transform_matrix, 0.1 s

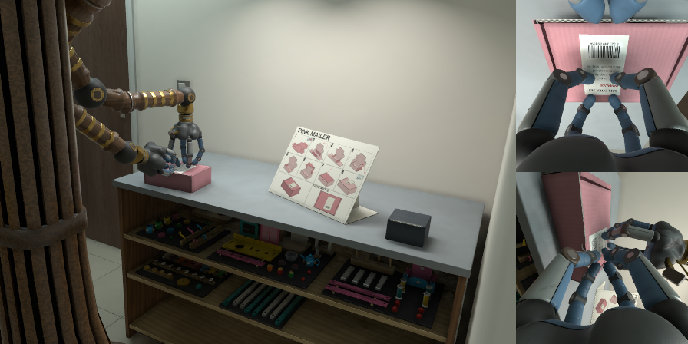R 585 81 936, 92 10 -37, 34 -68 66, 14, tips 0 -17 179, 17 0 179, 0 16 179, -17 0 179. L 710 89 913, 1 0 -100, -77 64 -1, 46, tips 0 34 180, 32 0 179, 0 -32 179, -32 -1 179. Base. Camera -771 -1076 1447, 84 46 -29, 49 -87 4
right matrix: 0.188 0.336 0.923 0.585 0.730 -0.676 0.097 0.081 0.657 0.656 -0.372 0.936; gripper: 0.014; thumb: 0.000 -0.017 0.179; index: 0.017 0.000 0.179; middle: 0.000 0.016 0.179; ring: -0.017 0.000 0.179
left matrix: -0.637 -0.771 0.010 0.710 -0.771 0.637 -0.001 0.089 -0.006 -0.008 -1.000 0.913; gripper: 0.046; thumb: 0.000 0.034 0.180; index: 0.032 0.000 0.179; middle: 0.000 -0.032 0.179; ring: -0.032 -0.001 0.179
base: 0.000 0.000 0.000

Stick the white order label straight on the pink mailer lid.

right matrix: 0.188 0.338 0.922 0.585 0.730 -0.676 0.099 0.081 0.657 0.654 -0.374 0.936; middle: -0.001 0.017 0.178
left matrix: -0.637 -0.771 0.001 0.708 -0.771 0.637 -0.001 0.089 0.000 -0.001 -1.000 0.903; gripper: 0.051; thumb: 0.000 0.031 0.179; index: 0.031 0.001 0.178; middle: 0.000 -0.039 0.182; ring: -0.038 0.000 0.181
